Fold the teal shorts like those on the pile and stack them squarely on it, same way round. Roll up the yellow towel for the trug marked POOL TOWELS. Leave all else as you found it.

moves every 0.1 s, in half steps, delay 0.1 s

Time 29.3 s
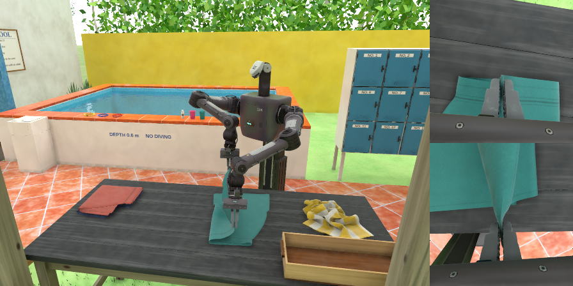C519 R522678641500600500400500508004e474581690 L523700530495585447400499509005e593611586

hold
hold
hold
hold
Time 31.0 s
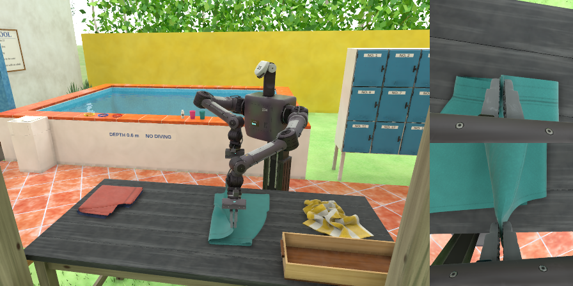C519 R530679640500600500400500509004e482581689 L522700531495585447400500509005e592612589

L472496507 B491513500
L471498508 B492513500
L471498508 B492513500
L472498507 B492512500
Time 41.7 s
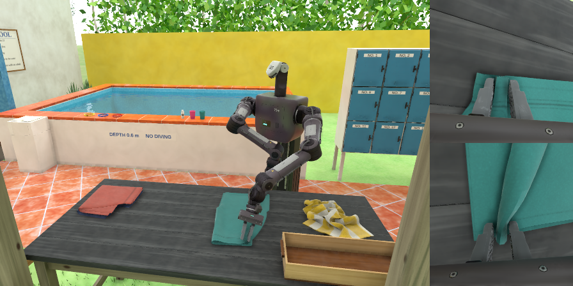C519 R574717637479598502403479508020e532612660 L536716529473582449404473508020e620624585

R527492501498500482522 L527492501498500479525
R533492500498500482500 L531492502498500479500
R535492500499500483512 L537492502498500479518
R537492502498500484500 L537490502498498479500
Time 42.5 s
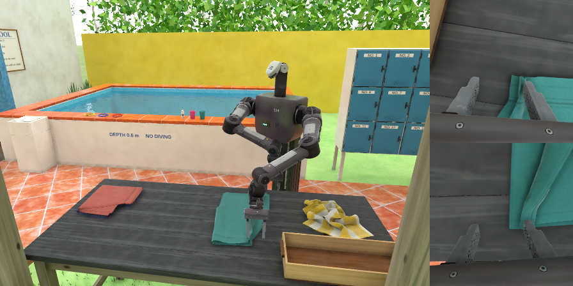C519 R587712636500600500400500508060e525614663 L549712529495585447400500508060e617620584

R503464503 L512464519
R497466503 L506464522
R489468503 L502466521
R484468502 L499470521
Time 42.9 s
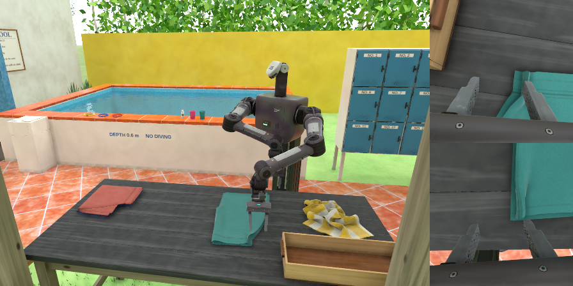C519 R587704636500600500400500508060e524611663 L551704533495585447400499508060e623617582

R483470503 L499470521
R479472502 L499468521
R477474504e482470508 L498470523
R473474502e482462508 L495472523
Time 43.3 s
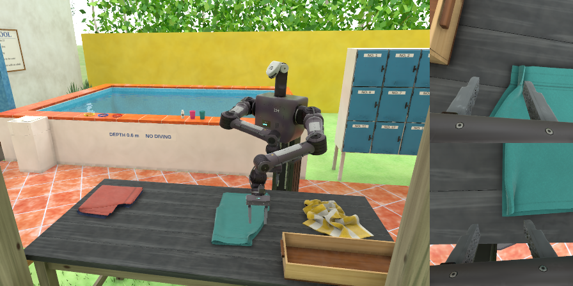C519 R583698636500600500400500508060e521607665 L551698537495585447400499508060e625615581

R472476504e480460509 L492474523
R469480504e481462512 L492478523e490498502
R469482504e479470513 L491478522e483494503
R472484504 L491480519
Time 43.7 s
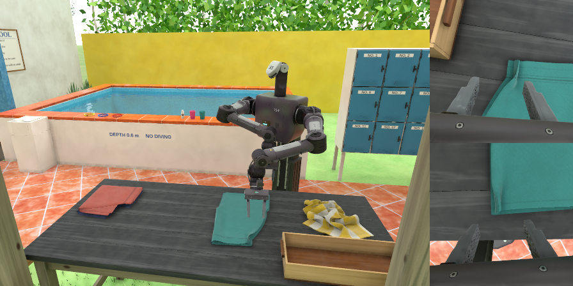C519 R576693636500600500400500508060e516598667 L549693541495585447400499508060e624613581

R476486502 L492482514
R486494503
hold
hold
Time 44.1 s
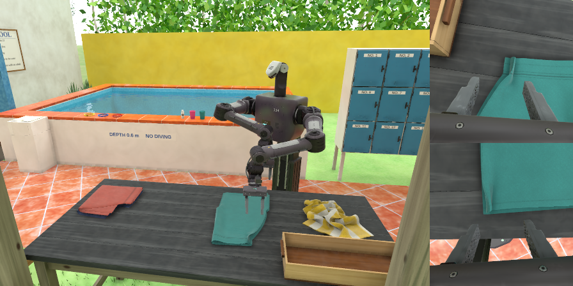C519 R572691636500600500400500508060e513596669 L547691543495585447400499508060e623612581

R500498503 L502498504501502499500
R495500506499498501500 L503500514501506496500
R492500509499494501500 L504500523501512496500
R490502510500492500500 L505500527500518494500
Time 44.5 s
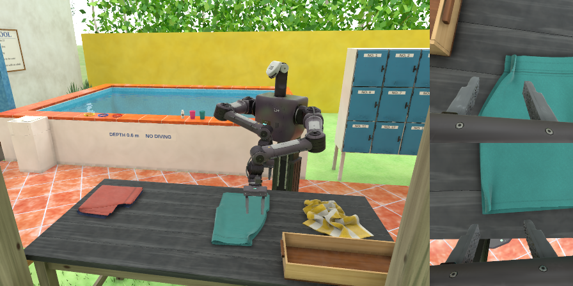C519 R572691637499600500400499507060e513595670 L548691545495585448401501512060e623612581

R489502509500492500500 L508500529500520494500
R488502510500492500500 L508502532501520493500
R489502512499492501500 L510504534503522491500
R486502512499490501500 L507502537503524491500
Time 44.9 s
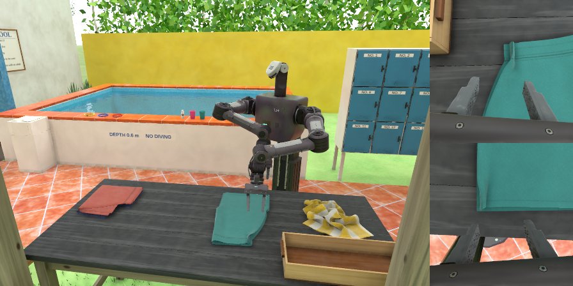C519 R569692638499600500400499500060e511595671 L550692551491586449404506527060e626611580

R485502513500488500500 L508502538501526493500
R485504513500488500500 L510502539501528493500
R485504513499488501500 L511502541503528491500
R484504515499488501500 L510502542504528490500
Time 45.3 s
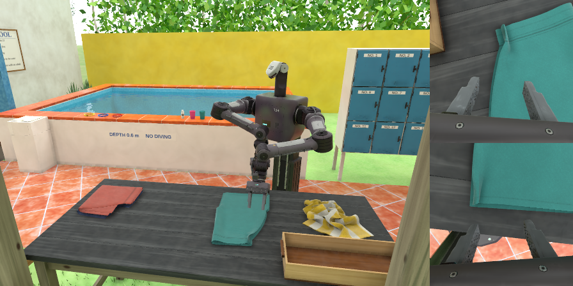C519 R566693641499600500400499491060e508595673 L551692559486587453412511546060e631611580

R484504515500488500500 L510504545504530490500e510494498
R482504516500488500500 L511504546501530490500e511492497
R482504516499486501500 L511504546501532490500e510494498
R482504516499486501500 L513504548502532489500
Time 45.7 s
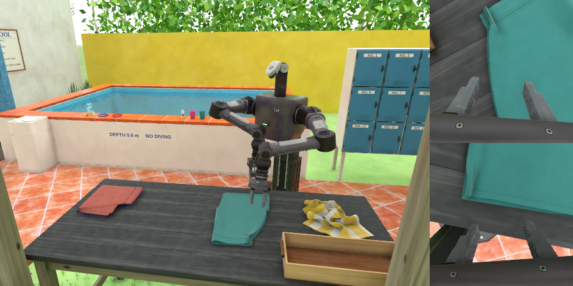C519 R562694643498600499402498482060e505594676 L554694568483589458426516565060e634610579

R482504516499486501500 L513504548504532490500
R481504515499486501500 L513504548504534490500
R481504515500486500500 L514504549502534489500
R482504516500486500500e491490513 L513504551502534489500
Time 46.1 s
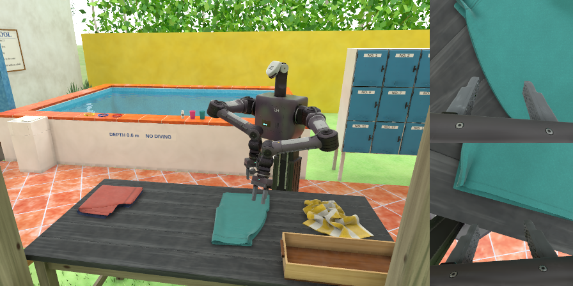C519 R558695646498600498404497471060e502593679 L557695578480592465447519582060e637609579

R481504518500486503500 L513504551502534489500
R481504518500486503500 L516504550502534489500
R481504515499486501500 L516504550502534489500
R479504516499486501500 L514506552502534489500
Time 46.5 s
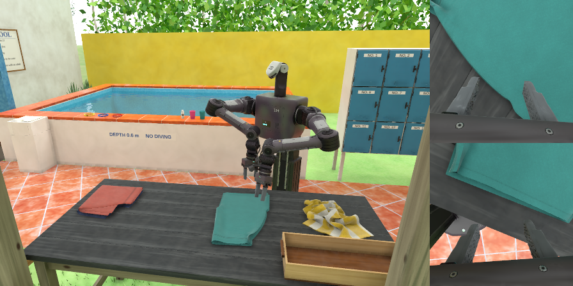C519 R554696649497600498408496461060e500592682 L560696589480594472472521594060e638609579

R479504516500486500500 L513506551504534490500e494496500
R481506515500486500500 L514504549504534490500e490492502
R482506516499486501500 L516502548502532489500
R482504516499486501500 L516504548502532489500
